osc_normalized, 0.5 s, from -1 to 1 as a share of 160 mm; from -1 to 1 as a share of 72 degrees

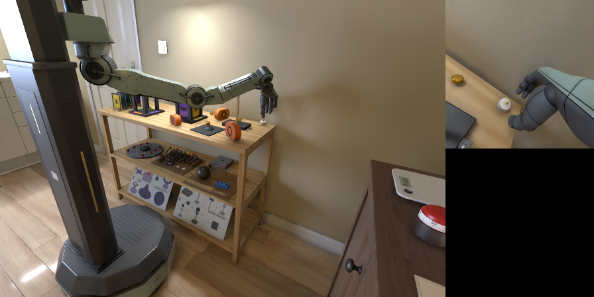R 724 -499 863, 10 0 -99, 99 2 10, 58, tips 20 18 149, 30 94 150, 8 95 150, -13 49 80. Base. Camera -447 -928 1185, 78 47 -42, 53 -85 3

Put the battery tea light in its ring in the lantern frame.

[-0.024, 0.103, -0.191, -0.002, 0.018, 0.023, -0.47, -0.001, -0.067, 0.000, 0.000, 0.072, 0.000, 0.000, 0.070, 0.000, 0.000, 0.000, 0.000, 0.000, 0.000, 0.000]
